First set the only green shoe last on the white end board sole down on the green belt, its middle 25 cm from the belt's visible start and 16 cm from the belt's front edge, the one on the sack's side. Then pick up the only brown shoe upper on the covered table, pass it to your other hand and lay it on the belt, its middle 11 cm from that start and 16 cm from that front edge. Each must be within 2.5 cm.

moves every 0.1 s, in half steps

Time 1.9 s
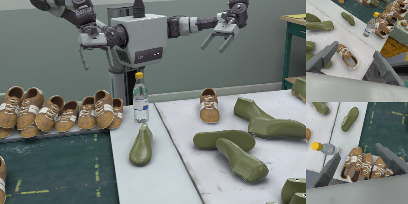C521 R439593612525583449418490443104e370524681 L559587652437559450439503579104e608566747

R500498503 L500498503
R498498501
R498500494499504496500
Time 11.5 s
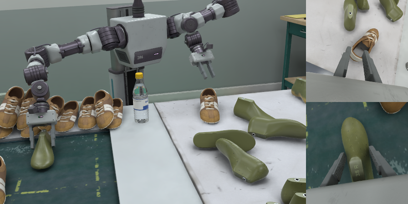C521 R386657558511579439401500483066e360590660 L561625659529569434408500460032e589546718

hold
hold
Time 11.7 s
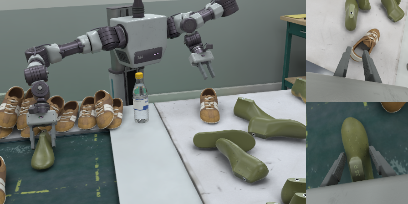C521 R386657558511579439401500483066e360590660 L561625660530569434409501459032e588545717

hold
hold
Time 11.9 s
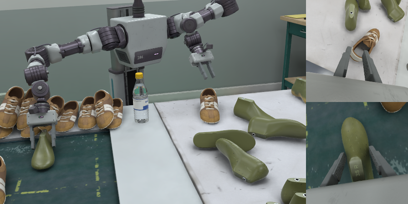C521 R386658558511579439401500483066e360590660 L561625660530569434409501459032e588545717

L499498506
R502490503 L500496507
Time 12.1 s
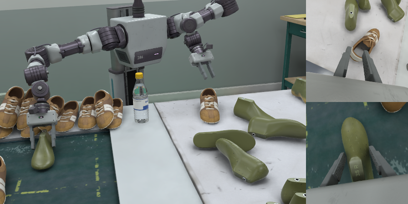C521 R386658558511579439401500483066e360590660 L561625660530569435409501459032e588545717

R504490502
hold
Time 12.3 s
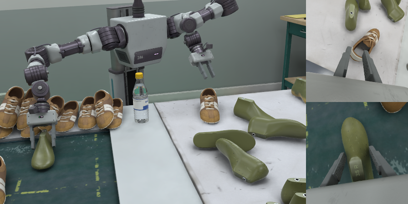C521 R387657558511579439401500483066e360590660 L561625660530569435409501459032e588545717

L501500504
hold
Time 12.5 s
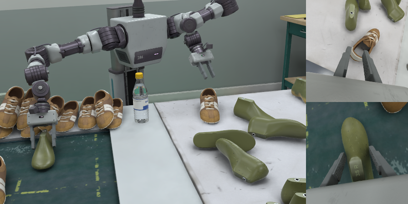C521 R387657558511579439401500483066e360590659 L561625660530569435409501459032e588545717

R500496503500500500538 L501502502
L506516491e509516499
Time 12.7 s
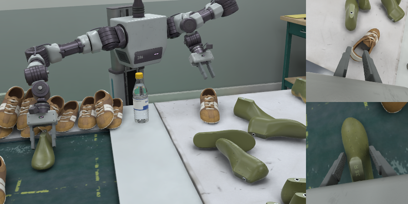C521 R387657557511579439401500483069e360590659 L561626660530569434409501459032e588545717

L515534480e512524499
L521550471e513530498
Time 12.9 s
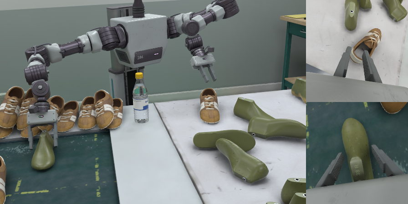C521 R387657558511579439401500483085e360590659 L563630657530569435409501459032e589547717

R500494503 L519556467e511530495
R499474506 L513552474e513540494
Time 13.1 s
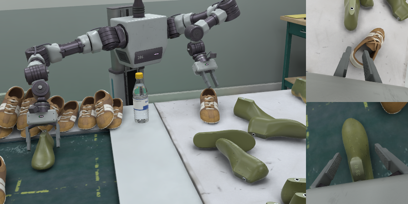C521 R387656558511579439401500483102e360590659 L565636653530570435409501459032e590550716

R499448508 L509544484e514546495
R499418513 L506540491e512544496
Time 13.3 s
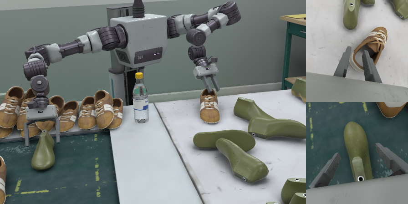C521 R387650558511579439401500483104e360590660 L566641651530570435409501459032e591555716

R500398514500498500500 L505534494498500501468
R505388514500496500500 L502518496
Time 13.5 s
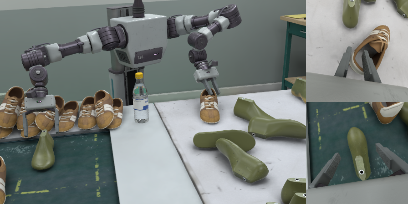C521 R387639560511578439402500482104e359589660 L567644650530569434409500459027e592559715

R515392511500492500500
R542406512500482500500
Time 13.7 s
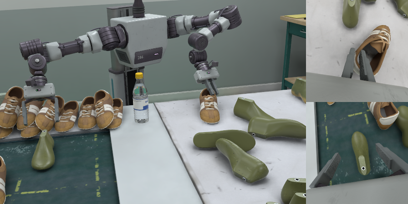C521 R389628561514578439402500479104e360587659 L567644650530569434409500459010e593560715

R568424511499472498500
R586440511499466498500
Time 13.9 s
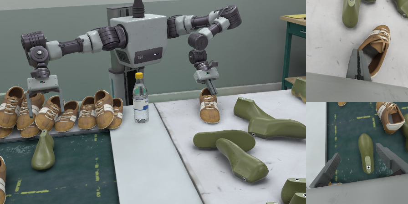C521 R396621561521578441405501468104e361585657 L566644650530569434409500459002e593560715

R591450512499462498500
R591456512500462497500
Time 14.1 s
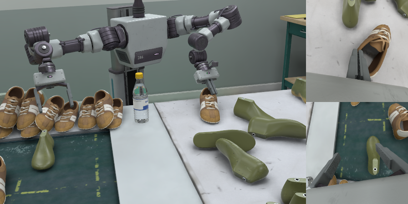C521 R406617562529578444411501455104e363582654 L566644650530569434409500459002e593560715

R590458513499462496500 L500492503
R590458513498462497500 L495472496
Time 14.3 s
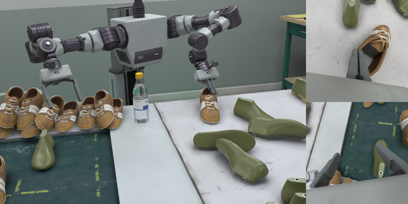C521 R415613563537577448417502444104e365579651 L566644650530570435409500459002e593560715

R589458516498460497500 L489446488500504500500
R587462517498462497500 L479422470500510500500
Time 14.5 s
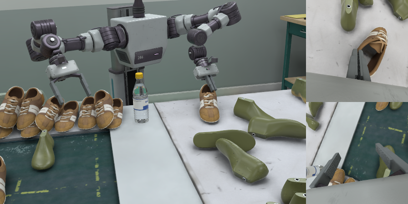C521 R425609564545576454426502432104e367577647 L565637648528570434408500461002e591556716

R585466521498462497500 L468416454500518500500
R587468522498462497500 L458428439498530501500
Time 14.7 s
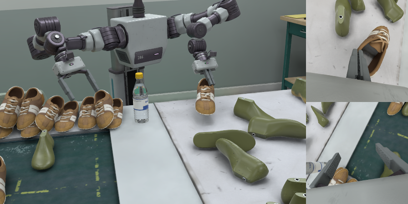C521 R433605566552575460436502423104e370574644 L561629642524570432405501468002e591550717

R588468524498462497500 L452446431498538501500e510500515
R587472527499462498500 L451460430498540501500e508512504
